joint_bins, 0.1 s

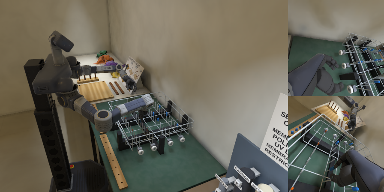R joints 48 83 -86 71 118 -77 -71, 523 -190 164, 1 2 -100, 1 100 2, 8, tips 15 30 125, 15 63 125, 6 43 71, -10 41 64, -21 39 59. L joints 69 71 -84 76 114 -62 31, 535 252 172, -16 -87 -47, -90 -6 43, 46, tips 14 -16 124, 23 -77 125, 6 -78 125, -10 -40 66, -22 -39 59. Torso joints 575. Base. Camera 263 -1349 986, 21 85 -48, 97 -23 0

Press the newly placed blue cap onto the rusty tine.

128 128 128 128 128 128 128 23 128 128 128 128 128 128 128 128 129 128 128 128 128 128 128 128 128 128 128 128 128 128 123 128 128 128 128 128 128 128 128 128 128 128 128 128 128 128 128 128 128 128
